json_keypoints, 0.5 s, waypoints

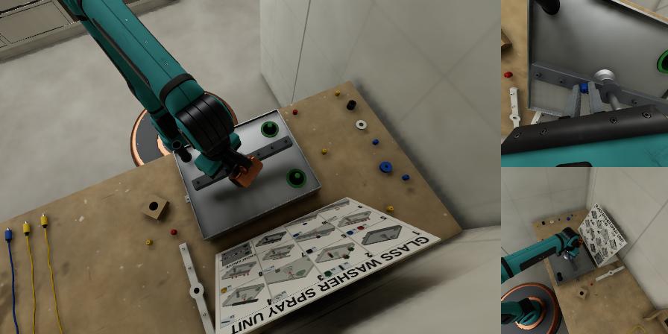R 479 190 119, 0 0 -100, -60 80 0, 15. Camera 725 220 712, -36 6 -93, 29 95 -6
{"arm": {"points": [478.6, 189.7, 239.5, 489.6, 175.9, 119.5, 468.6, 204.0, 119.5]}}

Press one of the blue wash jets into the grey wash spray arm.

{"arm": {"points": [478.2, 189.5, 244.4, 484.7, 181.3, 124.4, 472.4, 197.7, 124.4]}}
